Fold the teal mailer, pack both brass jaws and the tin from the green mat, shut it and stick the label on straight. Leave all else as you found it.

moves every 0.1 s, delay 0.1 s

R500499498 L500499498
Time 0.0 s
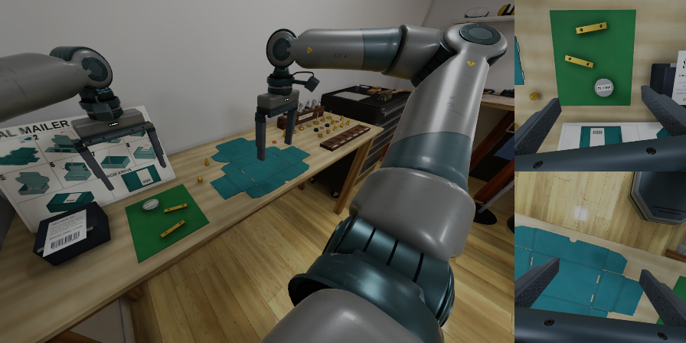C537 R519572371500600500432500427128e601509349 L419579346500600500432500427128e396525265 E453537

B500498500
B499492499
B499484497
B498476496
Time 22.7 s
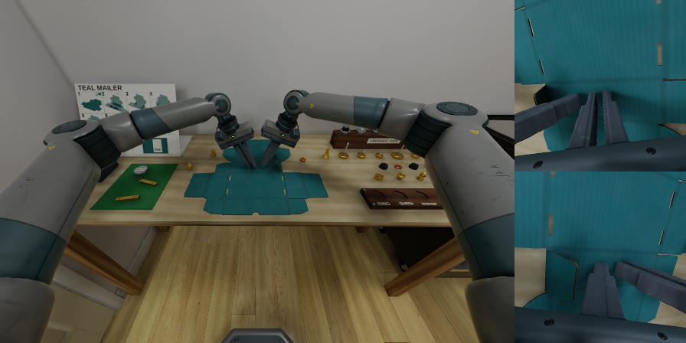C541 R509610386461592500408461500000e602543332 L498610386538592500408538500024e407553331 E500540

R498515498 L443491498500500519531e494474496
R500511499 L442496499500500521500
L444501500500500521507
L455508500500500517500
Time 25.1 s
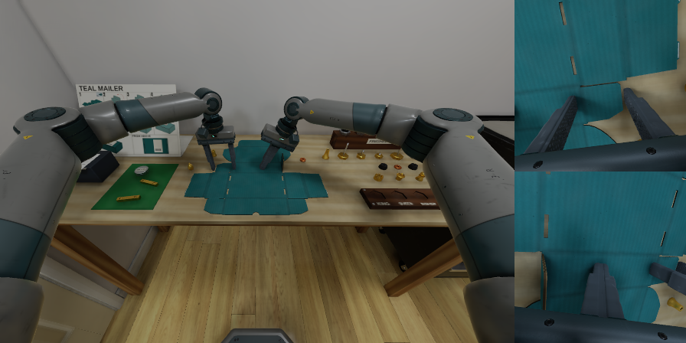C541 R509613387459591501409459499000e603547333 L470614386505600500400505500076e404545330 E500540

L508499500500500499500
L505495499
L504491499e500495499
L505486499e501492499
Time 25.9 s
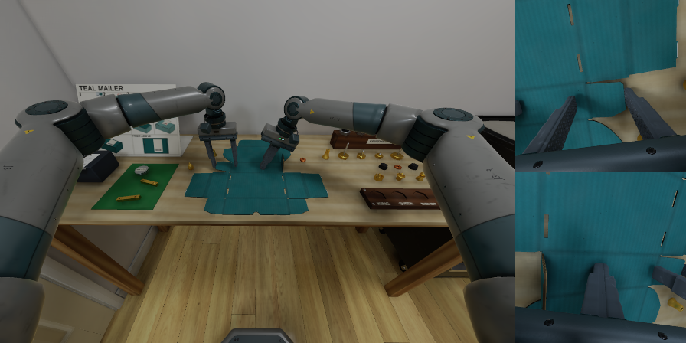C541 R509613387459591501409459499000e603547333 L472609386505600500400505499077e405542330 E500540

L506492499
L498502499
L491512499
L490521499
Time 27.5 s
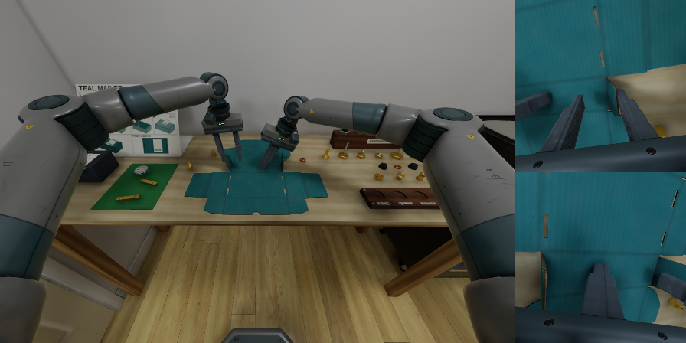C541 R508613387459591501409459499000e602546333 L482602386514599500401514500040e408541331 E500540

L522505499500500491494
L520513499500500493500
L517518499
L514522499
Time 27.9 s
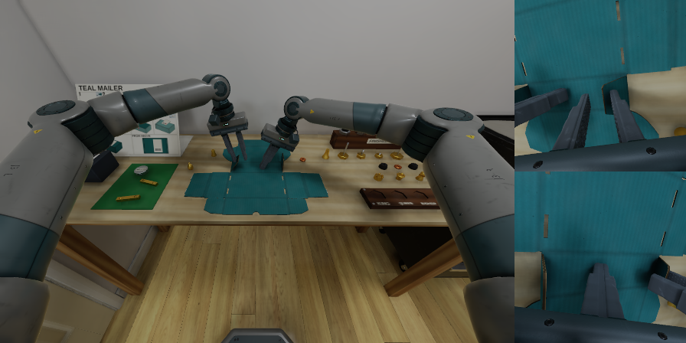C541 R509613387459591501409459499000e603546333 L489603386522598500402522499033e409543332 E500540

L510520500e505510502
L506517500
L503511500
hold
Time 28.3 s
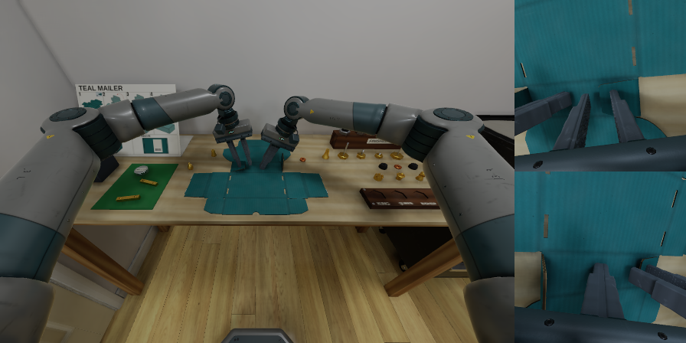C541 R509613387459591501409459499000e602546333 L492610386524597500403524500032e410547333 E500540

hold
hold
L503497500500500495468
R500507499 L507494500500500490500
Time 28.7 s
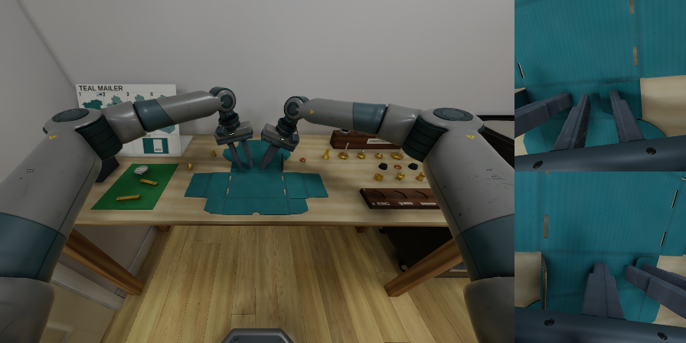C541 R509613387459591501409459499000e602547333 L493611386524597500403524500033e411547333 E500540

R500499499 L517494499500500485500
R499490495 L521495496500500485516
R498483477 L511494480500500492500
R496479456e517482491 L494491463501500501521
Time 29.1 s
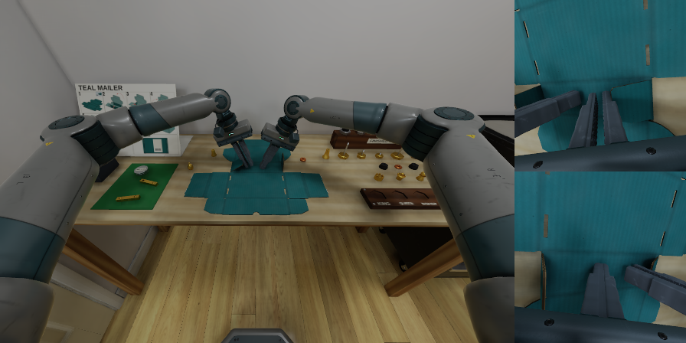C541 R509611385460591500409460500000e603545331 L498609384538593499407538499016e407552331 E500540

R496482436e525481487 L478489448501500508500
R498489426e528484485 L469492441501500512514
R499496422e526488485 L464496441500500513500e472479485
R500501422e524490486 L462500442499500513515
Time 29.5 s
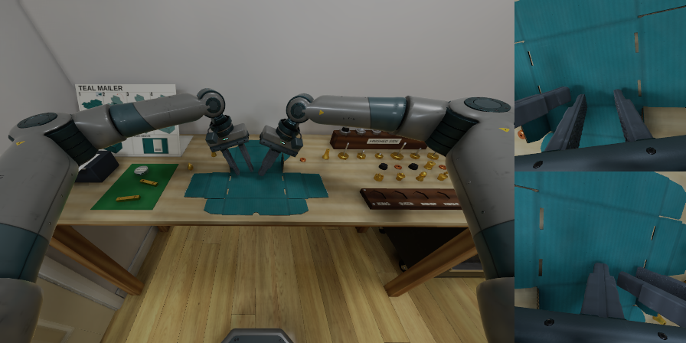C541 R508607367460591501409460499000e610540329 L492607371530595501405530500044e399548328 E500540

R500506423e520492488 L461501443499500513500
R500511428e516497491 L460501442499500513514
R500515448499499500500e509504496 L461501443499500513500
R501516470e505508499 L463503446499500512500
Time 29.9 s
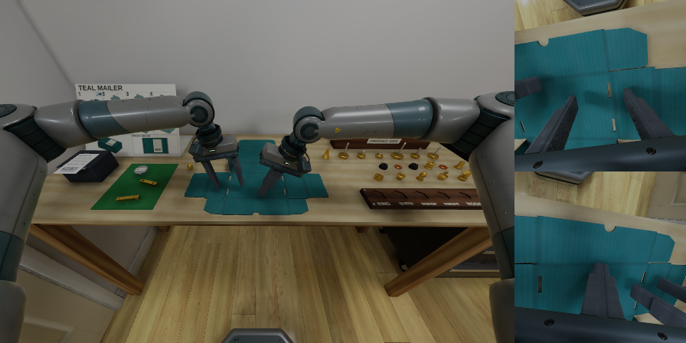C541 R508609344460591502409460499000e617536324 L480607353517599501401517500073e390542322 E500540

R500516489e500510502 L471510458499500510500
R500515496 L480516472
R500511499 L490515485499500504500
L495509493499500502503
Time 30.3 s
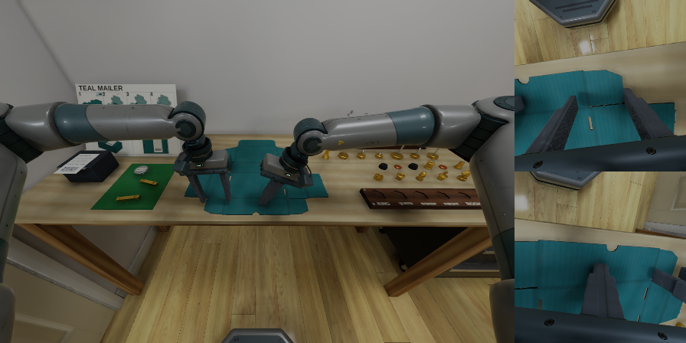C541 R508613340459591501409459499000e618538324 L471611340507600501400507499073e384540318 E500540

hold
hold
L500500500
hold
hold
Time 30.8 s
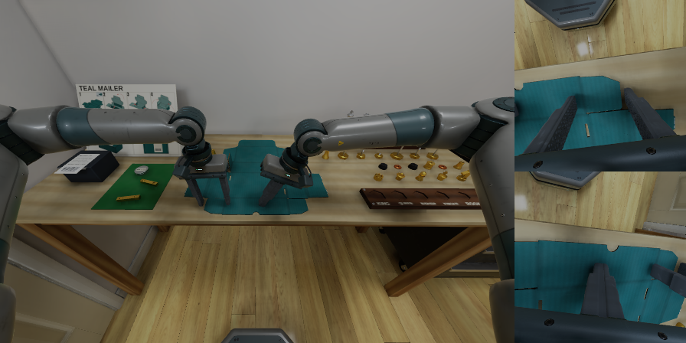C541 R508613340459591501409459499000e618539324 L470612339506600500400506499076e384540319 E500540

hold
L500505499500501500500
L501509499
L505509499
L508505500
L508501500
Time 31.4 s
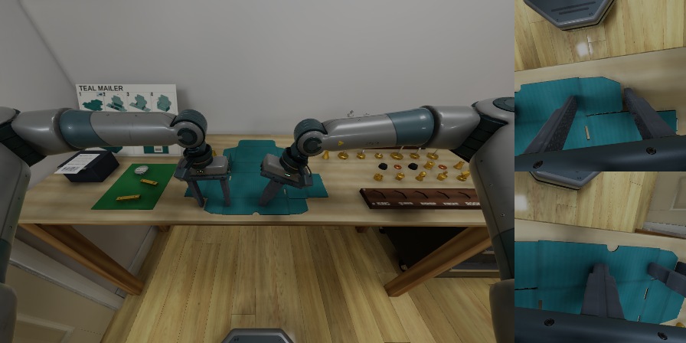C541 R508613340459591501409459499000e618539325 L471614339505600500400505500077e385541320 E500540

L508498500500500498497
L506495500
L504491499
L505486499
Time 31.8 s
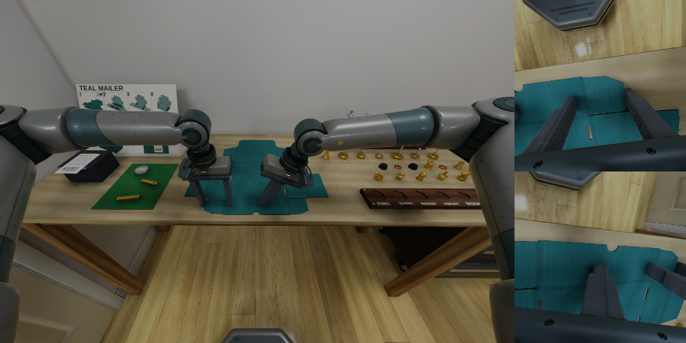C541 R508613340459591501409459499000e618539324 L472613339505600500400505500077e386541320 E500540

L507483499
L509482499
L510482499500501498500
L509486499
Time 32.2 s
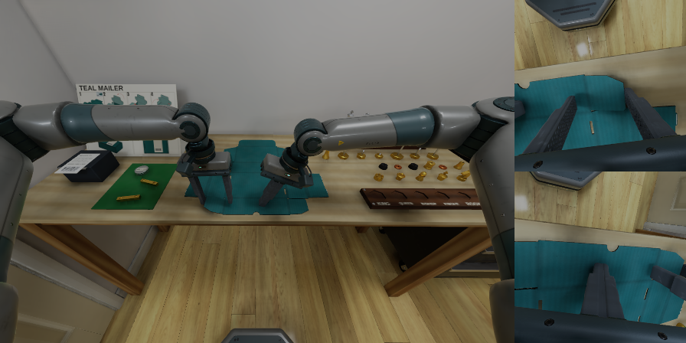C541 R508613340459591501409459499000e618539324 L472609339505600500400505500077e387539320 E500540

L505492499
L497503500500500498500
L490512500
L490520500500500499500
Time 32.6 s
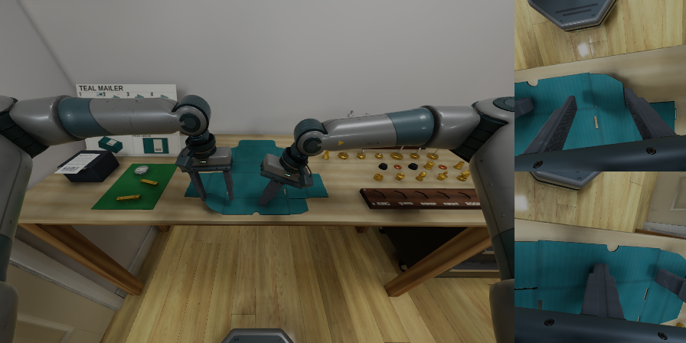C541 R508613340459591501409459499000e618539324 L473606339506600500400506501076e387537320 E500540

L494522500500500500500
L501515499
L506505499
L508492499
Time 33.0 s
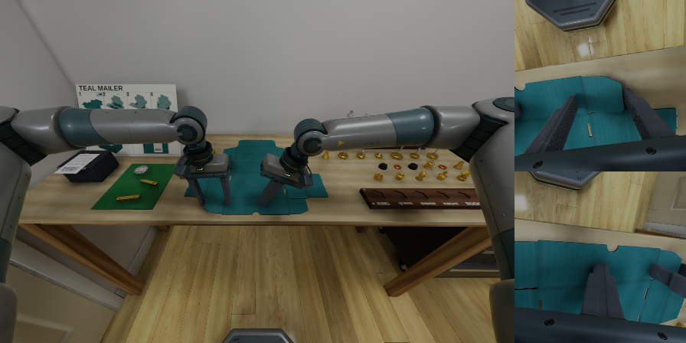C541 R508613340459591501409459499000e618539324 L471612339506600500400506500075e385542319 E500540

L510483499500500499500e508488503
L515476499500500497500
L520474499500500495491
L526476499500500493500
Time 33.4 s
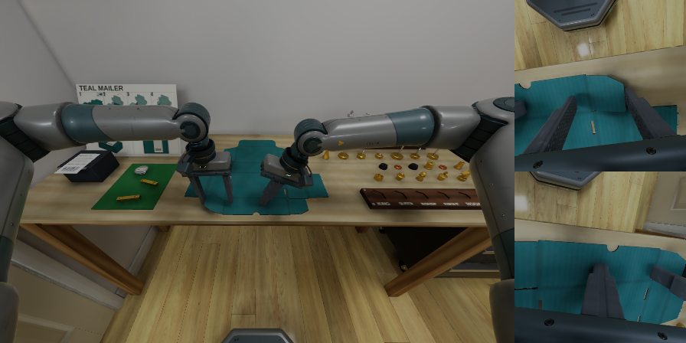C541 R508613340459591501409459499000e618539324 L473609339506600500400506500077e387539320 E500540

L531481499500500492476
L532488500500500491500
L529493500500500490485
L525499500500500490500
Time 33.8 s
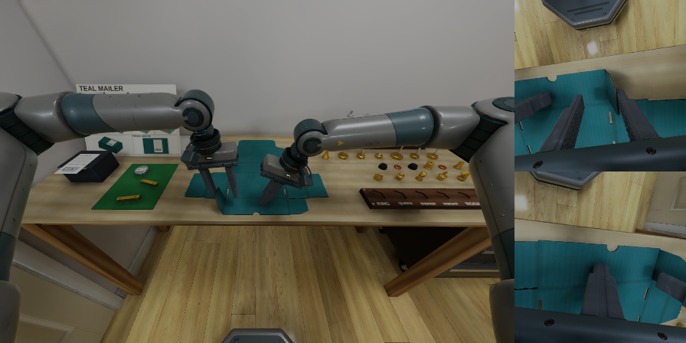C541 R508613340459591501409459499000e618539325 L481602339513599500401513500053e390537322 E500540

L522505499500500490494
L520513499
L517519499
L514521499500500498500
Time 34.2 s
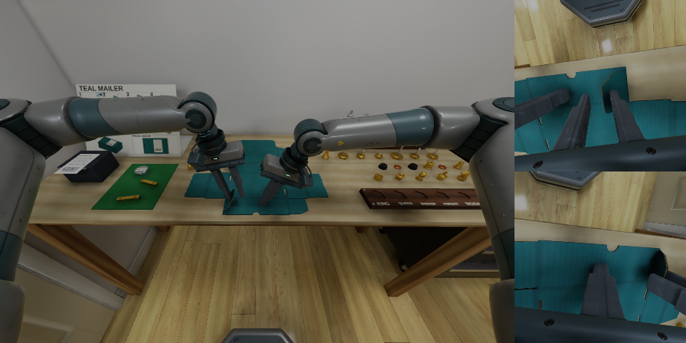C541 R508613340459591501409459499000e618539324 L489603339522597500403522500032e391540323 E500540

L511520499
L506516500
L503511500
hold
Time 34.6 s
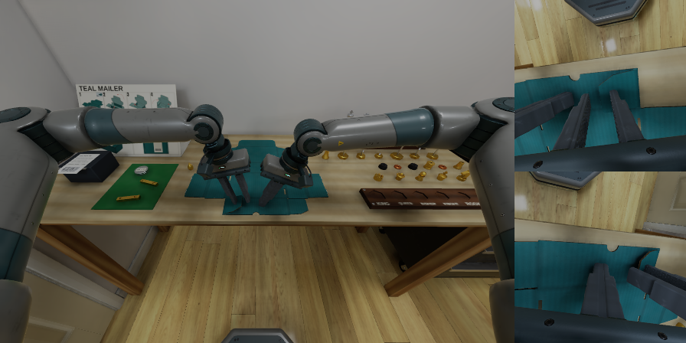C541 R508613340459591501409459499000e618539324 L493609339524597500403524500032e393544325 E500540

hold
hold
L503497500500500495468
R500506499 L508493500500500490500
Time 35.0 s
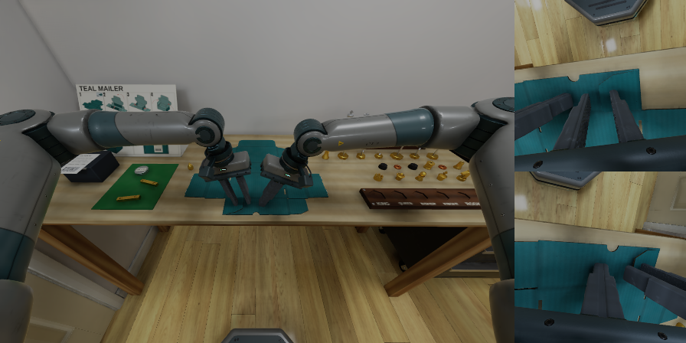C541 R508613340459591501409459499000e618539325 L493611340524597500403524500026e393545325 E500540

R500499499 L518493499500500486500e487512494
R502490499499500499510 L523496499500500485500e491514496
R517485499500500494500 L520504499500500489500
R535481498500500489540 L513511499
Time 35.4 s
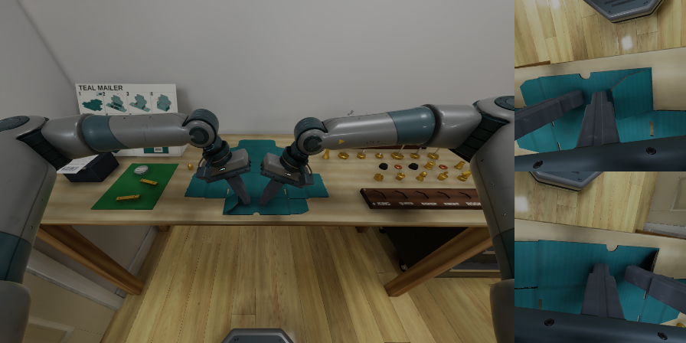C541 R509611339460592500408460499010e618537323 L499609339538592500408538500000e390549323 E500540

R550486498500500484500 L505515499
R557491498500500481531e509476488 L501516498
R558497499500500479500e506477490 L500512499
R556501499500500479507e503480492 L500509499
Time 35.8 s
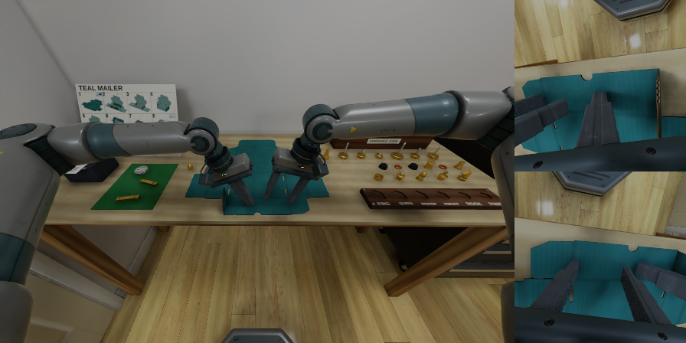C541 R523608339475597500403475499070e621532321 L500613339541591500409541500000e389552323 E500540

R544508500500500483500e501490496
R530514500500500488500e499499500
R516513500e498503502
hold
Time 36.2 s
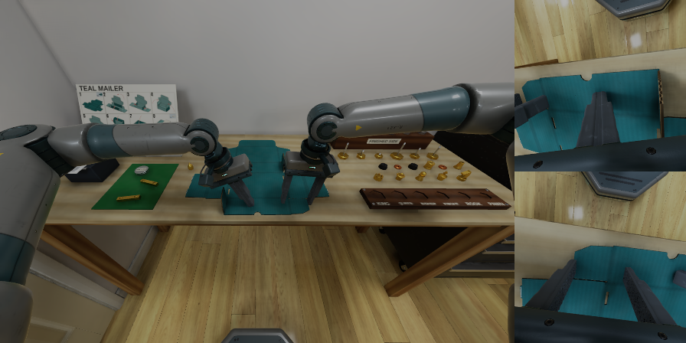C541 R537611340493600500400493499075e622527319 L500613340541591500409541500000e389552323 E500540

hold
hold
hold
R502506500499500500500
R502510500
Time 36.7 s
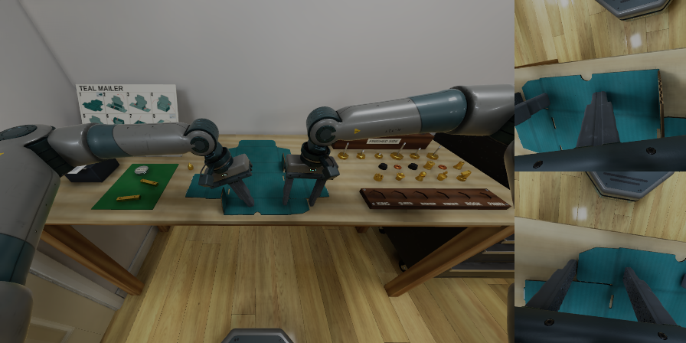C541 R538612340494600501400494499075e622528319 L500613340541591500409541500000e389552323 E500540

R499510500
R494505500
R493502500
R494499500
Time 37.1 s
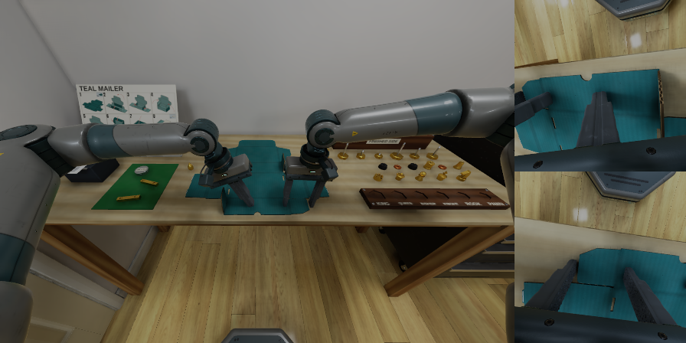C541 R538614340495600500400495500077e621529320 L500613340541591500409541500000e389552323 E500540

R494495500
R496491500
R495487500
R494484500500499502500
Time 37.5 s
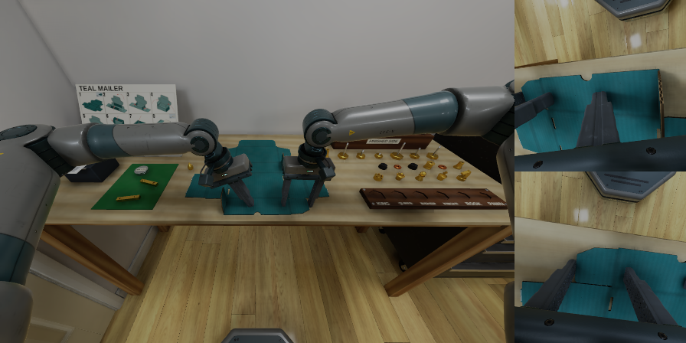C541 R537613340495600499400495500077e621528320 L500613340541591500409541500000e389552323 E500540

R492482499
R491482499
R492486500500500502500
R495492500
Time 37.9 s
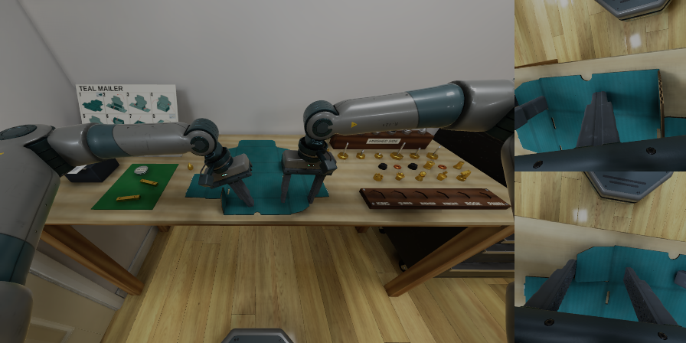C541 R536608340495600499400495499077e620526320 L500613340541591500409541500000e389552323 E500540

R503502500e507501496
R510511500
R510519500
R507522499500500500500
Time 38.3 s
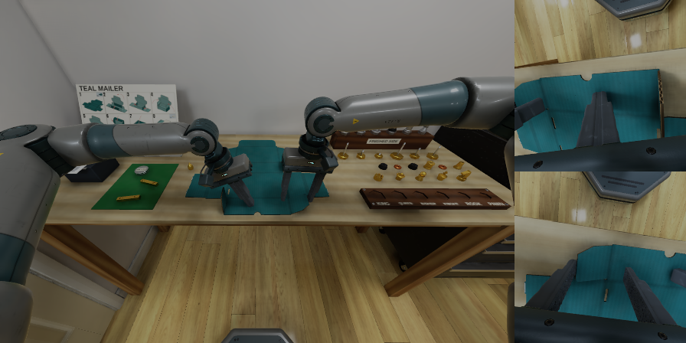C541 R537608340493600499400493499075e622527319 L500613340541591500409541500000e389552323 E500540

R500516499
R495506499
R491492500
R490482500501500501500
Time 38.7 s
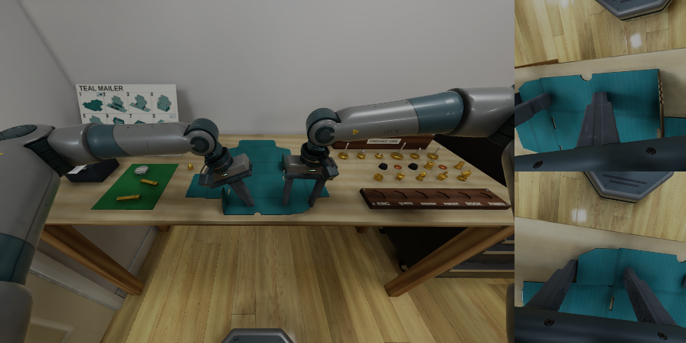C541 R537613340494600499400494499075e622529319 L500613340541591500409541500000e389552323 E500540

R486476500501500503500
R481474500501499505491
R474477499500499506500e493491502
R469481499500499508475e490494504
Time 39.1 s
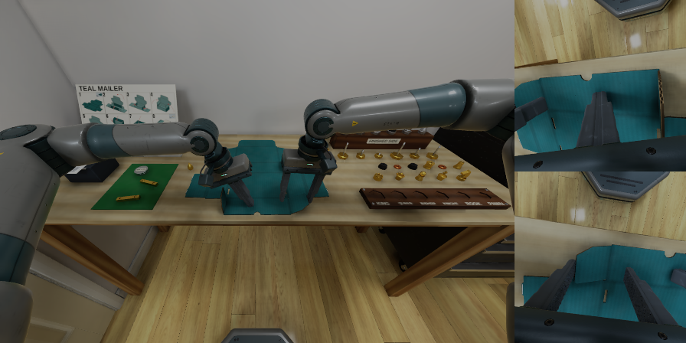C541 R534606340492600500400492499071e620525320 L499613340540591500409540500000e389552323 E500540

R467488500500500509500
R471492500500500509486
R476499499500500509500
R478505499500500509494
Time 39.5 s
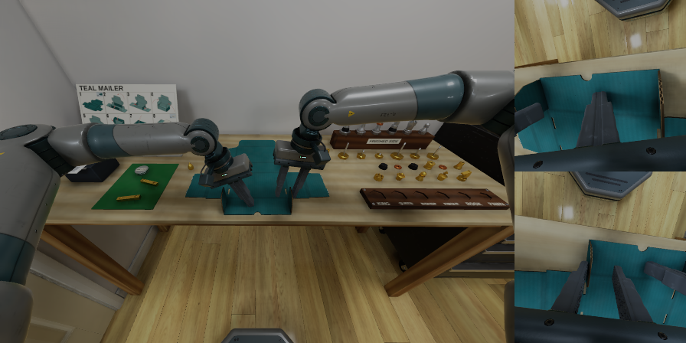C541 R525602340485599499401485499038e618524321 L500613340541591500409541500000e389552323 E500540

R480513499500500507500
R483518499
R486521500
R490521500500500501500
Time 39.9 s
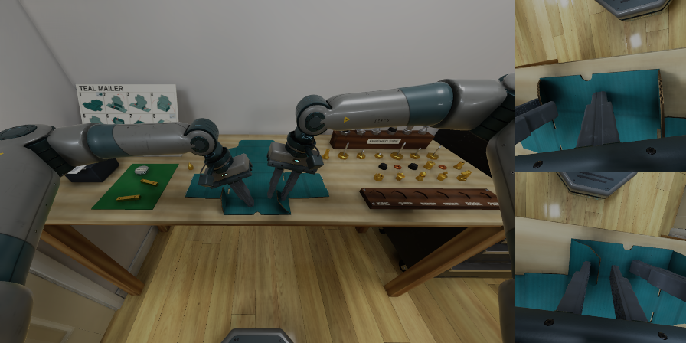C541 R518606340477597499403477499032e616529323 L500613340541591500409541500000e389552323 E500540

R494516500e495507505
R497511500
hold
hold
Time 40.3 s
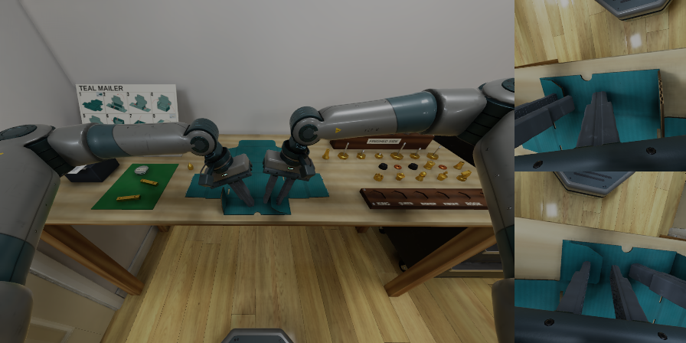C541 R516610340476597499403476499032e614531325 L500613340541591500409541500000e389552323 E500540

R500501499
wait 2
R497497499500500505468
R492494499500500510500 L500506499
R483494499500500515500 L501498499
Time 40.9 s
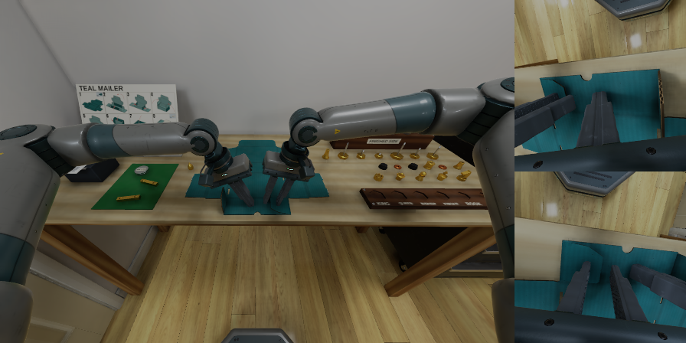C541 R516610339474597500403474499003e616532324 L500613340541591500409541500000e389552323 E500540

R478495499499501515500 L502490501
R481497493498508510500 L507483512500500499500
R488498485496515504500 L514479526500499498500
R496497479495521500500 L522483537500499496500
